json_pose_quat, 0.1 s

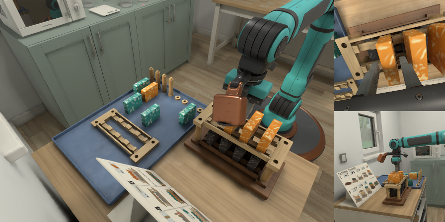R 703 -26 1012, 0 0 -100, -7 100 0, 39. Camera 1153 128 1436, -50 -51 -70, -71 71 -1
{"arm": {"position": [0.703, -0.026, 1.012], "rotation": [0.000, 0.033, -0.999, 0.001], "gripper": 0.039}}

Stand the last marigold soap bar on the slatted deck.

{"arm": {"position": [0.701, -0.048, 1.041], "gripper": 0.042}}
